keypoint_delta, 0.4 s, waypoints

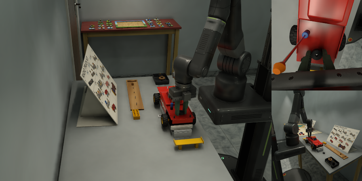R 200 674 1072, 0 100 0, 93 0 36, 27. Base. Camera 776, 0 47 88, 100 0 0

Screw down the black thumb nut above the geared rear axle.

R500500501484499531516499467 B500500500
